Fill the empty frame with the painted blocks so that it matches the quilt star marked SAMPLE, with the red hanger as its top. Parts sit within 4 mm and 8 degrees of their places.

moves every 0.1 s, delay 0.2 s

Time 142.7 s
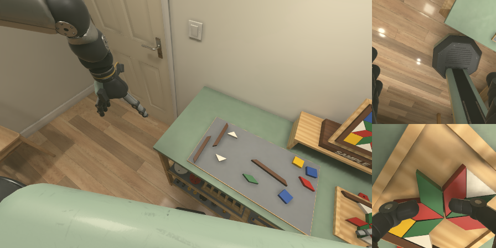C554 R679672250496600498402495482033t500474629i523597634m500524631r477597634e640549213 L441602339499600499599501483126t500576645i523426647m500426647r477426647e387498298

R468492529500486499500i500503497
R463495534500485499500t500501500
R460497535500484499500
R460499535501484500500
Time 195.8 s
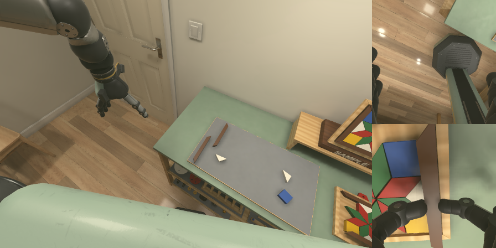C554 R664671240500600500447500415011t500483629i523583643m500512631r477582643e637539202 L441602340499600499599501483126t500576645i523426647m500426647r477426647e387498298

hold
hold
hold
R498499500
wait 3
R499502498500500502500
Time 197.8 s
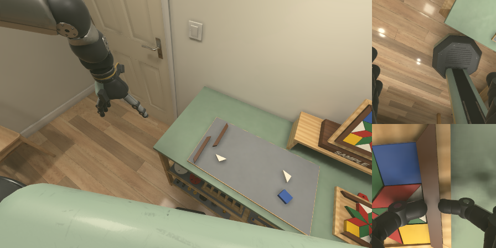C554 R664676240497600500447499416011t500483629i523583643m500512631r477582643e638542205 L441602340499600499599501483126t500576645i523426647m500426647r477426647e387498298

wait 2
Rt500502499i500499500m500495497
R499500499t500501500m500498499
Rt500499500i500501500m500501500
Ri500501500
Rt500498500m500502500
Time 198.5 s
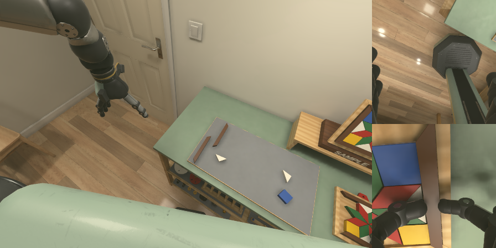C554 R664676240497600500447499415011t500483629i523582643m500512631r477582643e638542205 L441602340499600499599501483126t500576645i523426647m500426647r477426647e387498298

R499498500t500498500i500502499m500503500r500503499
R499494500t500495500i500506496m500506500r500507496
R498489500t500492500i500511493m500509500r500512492
R495486502t500492500i500512492m500509500r500513491e497495492
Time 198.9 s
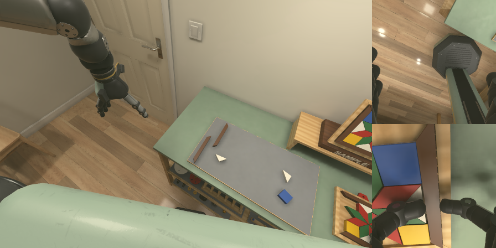C554 R664676240497600500447499415015t500481629i523584642m500515631r477584642e638542205 L441602340499600499599501483126t500576645i523426647m500426647r477426647e387498298

R489485505500499500500t500495500i500512491r500511492e497497492
R480486512t500498500i500508493r500508494
R472488518i500506495r500505496
R462491524r500503497
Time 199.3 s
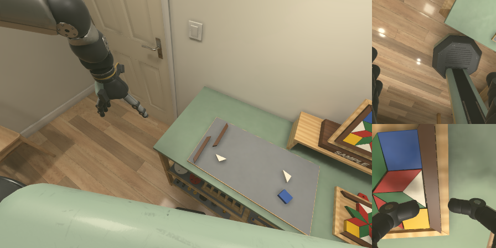C554 R661670242497600500447499415032t500474629i523598633m500524631r477598633e637540202 L441602340499600499599501483126t500576645i523426647m500426647r477426647e387498298

R456494528500499500500
R453497530r500501499
R453499530500499500500
R454499529
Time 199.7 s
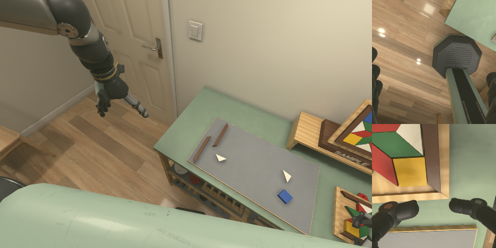C554 R645667253498600500448499415033t500474629i523603629m500524631r477602630e637540202 L441602340499600499599501483126t500576645i523426647m500426647r477426647e387498298

R454499529500499500500
R454499529
R454499530500499500500
R454500530
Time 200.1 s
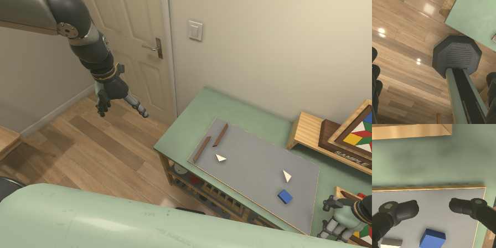C554 R625667266498600500449499414033t500474629i523603629m500524631r477602629e640546210 L441602340499600499599501483126t500576645i523426647m500426647r477426647e387498298

R454500529500499500500
R454499529
R453499530500499500500e497526549
R453499530
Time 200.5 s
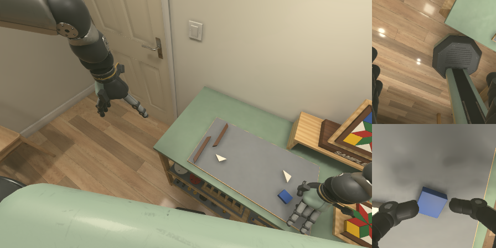C554 R606667279498600500450499413033t500474629i523603629m500524631r477602629e642556224 L441602339499600499599501483126t500576645i523426647m500426647r477426647e387498298

R454499530500499499500
R453500529
R454500529500499500500e480519555
R453499529e476508559
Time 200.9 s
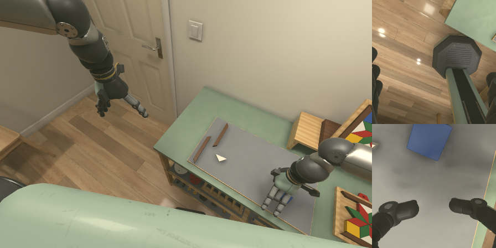C554 R586667292499600500452500412033t500474629i523603629m500524631r477602629e639567245 L441602339499600499599501483126t500576645i523426647m500426647r477426647e387498298

R453499529500499500500e472497562
R454499529500499500500e467490562
R455499529500499500500e464491556
R455499528500499500500e462491550
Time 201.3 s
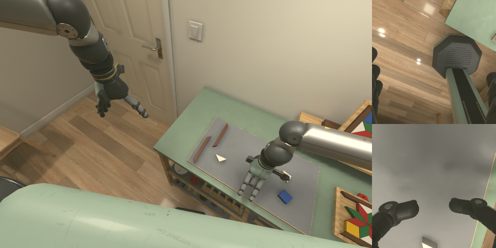C554 R566668305499600500453499412033t500474629i523603629m500524631r477602629e629572270 L441603339499600499599501483126t500576645i523426647m500426647r477426647e387498298

R456499528500499500500e459492545
R461499525e462497535
R468499520500499500500
R478499513
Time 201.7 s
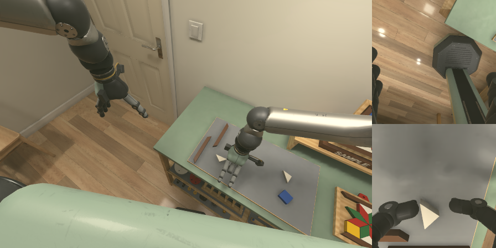C555 R548668318500600500454499411033t500474629i523603629m500524631r477602629e612567292 L441602339499600499599500483126t500576645i523426647m500426647r477426647e388498297

R486499508
R495500503
hold
hold
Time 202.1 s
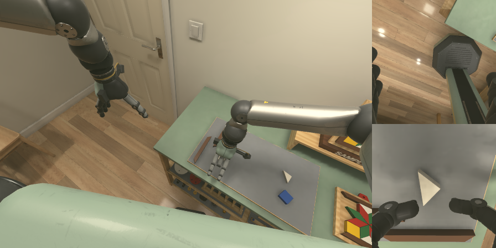C555 R539667324500600499455499411033t500474629i523603629m500524631r477602629e602568300 L441602339499600499599500483126t500576645i523426647m500426647r477426647e388498297

hold
hold
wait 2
R502500498
hold
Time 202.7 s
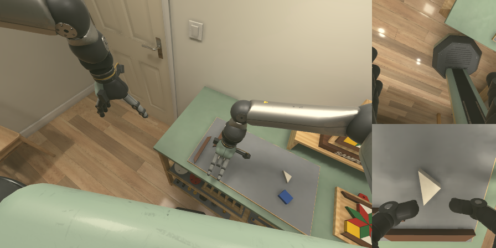C555 R539668324500600499455499411033t500474629i523603629m500524631r477602629e602568300 L441602339500600499599500483126t500576645i523426647m500426647r477426647e388498297

hold
hold
R501506500501499500500
R502514501
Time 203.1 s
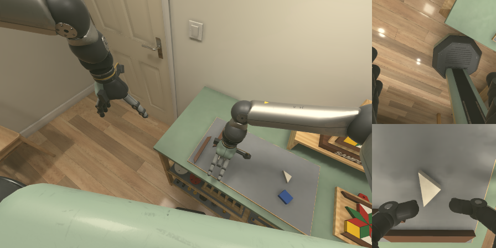C555 R539668324500600500455499411033t500474629i523603629m500524631r477602629e602568300 L441602339499600499599500483126t500576645i523426647m500426647r477426647e388498297

R502517500
R501514499
R500511499
R500507499
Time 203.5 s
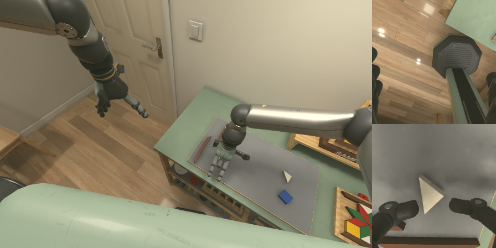C555 R540673324500600500455500410033t500474629i523603629m500524631r477602629e602571300 L441602339500600499599500483126t500576645i523426647m500426647r477426647e388498297

R500503499
hold
hold
hold
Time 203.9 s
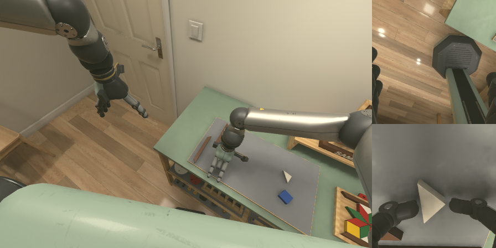C555 R540676324500600500455500411033t500474629i523603629m500524631r477602629e601573299 L441602339499600499599500483126t500576645i523426647m500426647r477426647e388498297

Rt500504500m500496500
Rt500505500m500495500
Rm500495500
Rt500503500m500495500
Rt500503500m500495500
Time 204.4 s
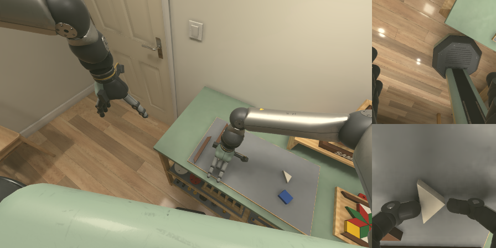C555 R540676324500600500455500411028t500476629i523603629m500522631r477602629e601573299 L441602339499600499599500483126t500576645i523426647m500426647r477426647e388498297

Rt500498500m500499500
Rt500500499i500499501m500496498r500498502
Rt500501498i500495504m500495497r500495504
R501497499t500504498i500493506m500494497r500494505
R501493499i500494505m500495498r500494505
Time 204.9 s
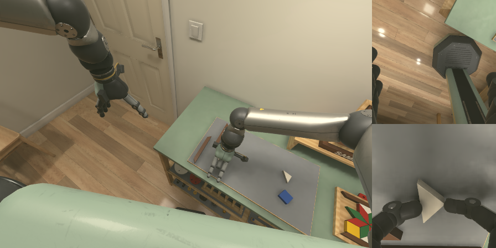C554 R540676324500600500455500411023t500477629i523602629m500518631r477602629e601573300 L441602339500600499599500483126t500576645i523426647m500426647r477426647e388498297

R500489499i500494505r500494505
R500486498i500495504r500493505
R503485497500501500500r500493504
R508487496500503500500r500493504
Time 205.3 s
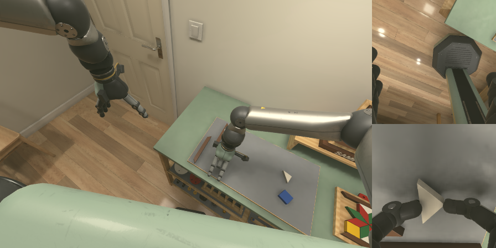C555 R540674324500600500455500411022t500478629i523595635m500518630r477595635e602572299 L441602339499600499599500483126t500576645i523426647m500426647r477426647e388498297

R516489492499506500500r500493504
R526493486499511501500
R536497481499514501500e532495475
R545499477499515501500i500499500r500497501e537494467
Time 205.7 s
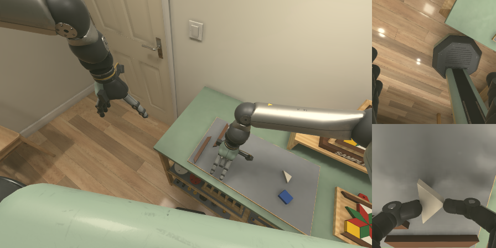C555 R543668322500600500451500413022t500478629i523592638m500518630r477587640e606569298 L441602339500600499599500483126t500576645i523426647m500426647r477426647e388498297

R550500475499515501500e540492460
R551501474498515501500
R551501475498515501500i500496503
R550501475499515501500i500494504
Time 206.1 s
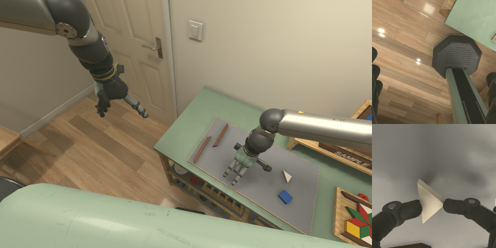C555 R561668314498600499434498425022t500478629i523590639m500518630r477582643e621566284 L441602339500600499599500483126t500576645i523426647m500426647r477426647e387498297

R550501475499516501500i500495503
R550500474499516501500i500499500
R549500474499515502500i500500499
R550501474500515502500i500499500
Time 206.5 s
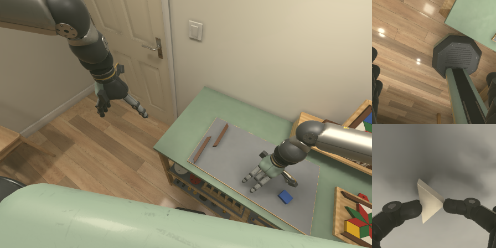C554 R582669303496600497418495443022t500478629i523586642m500518630r477582643e635563262 L441602339500600499599500483126t500576645i523426647m500426647r477426647e387498297

R550501475500515501500i500496502
R550501475499515501500
R550500475499515501500
R548500475500515501500
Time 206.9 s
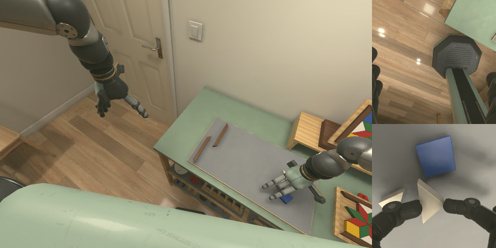C554 R604669292493600498407492463022t500478629i523584642m500518630r477582643e641559240 L441602339499600499599500483126t500576645i523426647m500426647r477426647e387498298

R549501474500515501500
R549500475500515501500
R549500475500515501500
R550500474500515502500
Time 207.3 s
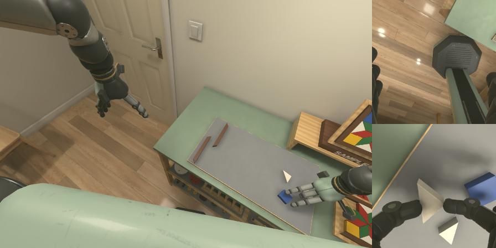C554 R625670282490600499402490485022t500478629i523582643m500518630r477582643e642555223 L441602339499600499599500483126t500576645i523426647m500426647r477426647e387498298

R550501474500516502500
R549501474500516501500e497499489
R548500475500515501500e497501493
R548500476501515501500e499502497
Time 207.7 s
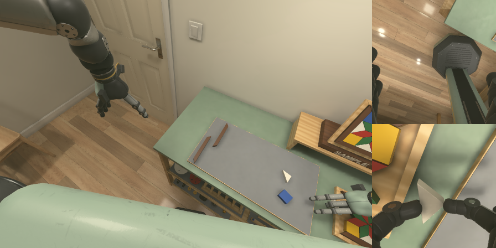C554 R647670271487599501401487508022t500478629i523582643m500518630r477582643e641551214 L441602339499600499599500483126t500576645i523426647m500426647r477426647e387498298

R548500475501515501500
R548500474500515501500
R544500476500514501500
R538500480501514500500
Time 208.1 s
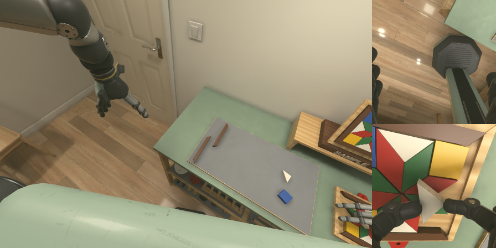C554 R668671261486599505406485531022t500478629i523582643m500518630r477582643e640552212 L441602339499600499599501483126t500576645i523426647m500426647r477426647e387498298

R529500483500512500500
R518499489500508500500
R509499494500505500500
R503499498
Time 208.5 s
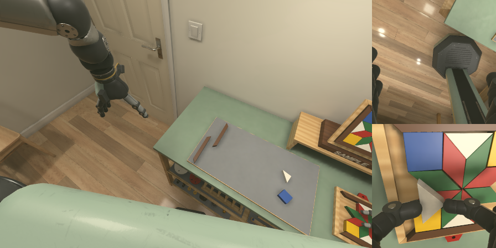C554 R685671252485599509414483549022t500478629i523582643m500518630r477582643e641554217 L441602339499600499599501483126t500576645i523426647m500426647r477426647e387498298

hold
R499498499
hold
R498500498
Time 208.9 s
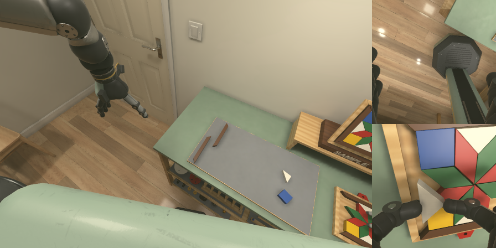C554 R688672251485599509417483553022t500478629i523582643m500518630r477582643e641555218 L441602339499600499599501483126t500576645i523426647m500426647r477426647e387498298

R496502496500499499500
R495505495500498499500
R497507496
R498507499
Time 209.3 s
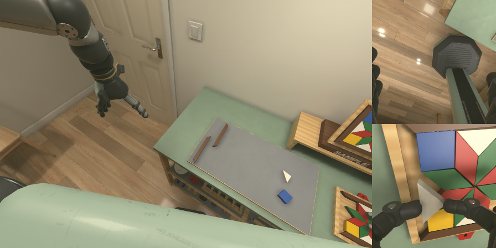C554 R687672250486599509416483552022t500478629i523582643m500518630r477582643e641554217 L441602339499600499599501483126t500576645i523426647m500426647r477426647e387498298

R498505501
R497503501
R497501500
R497500500
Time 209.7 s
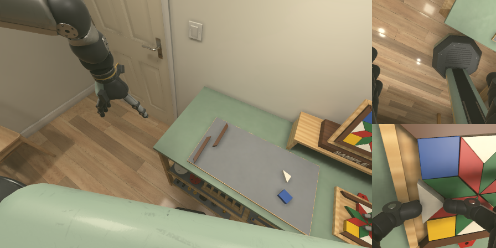C554 R687675249486599509416484551022t500478629i523582643m500518630r477582643e641555219 L441602339499600499599501483126t500576645i523426647m500426647r477426647e387498298

hold
hold
hold
hold
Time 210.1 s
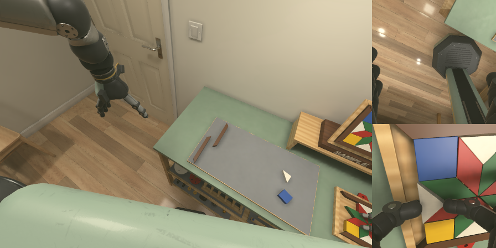C554 R686676250486599509416484551022t500478629i523582643m500518630r477582643e641555219 L441602339499600499599501483126t500576645i523426647m500426647r477426647e387498298

hold
R498498500
hold
R498498499
hold
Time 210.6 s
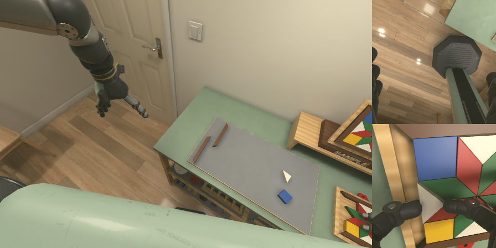C554 R686676250486599509416484551022t500478629i523582643m500518630r477582643e641555219 L441602339499600499599501483126t500576645i523426647m500426647r477426647e387498298

hold
R500498500
R501498500
hold
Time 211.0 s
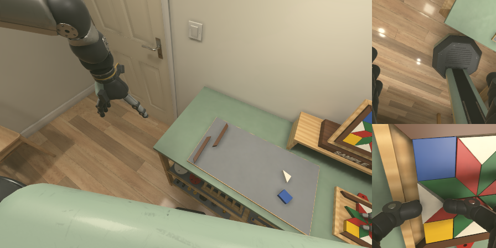C554 R686676250486599509416484551022t500478629i523582643m500518630r477582643e641555218 L441602339499600499599501483126t500576645i523426647m500426647r477426647e387498298

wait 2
R499500499t500502499m500497499
R499501499t500499500m500499500
Rm500501500
R499499499500499500500
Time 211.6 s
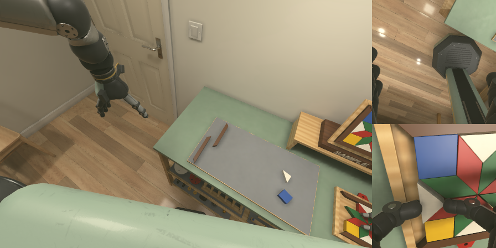C554 R686676250486599509416484551022t500478629i523582643m500518630r477582643e641555219 L441602339499600499599501483126t500576645i523426647m500426647r477426647e387498298

Rt500498500i500504498m500504500r500504498
Rt500496500i500512493m500506500r500512493
R499494499t500497500i500513492r500515491
R498489500i500513491r500513491
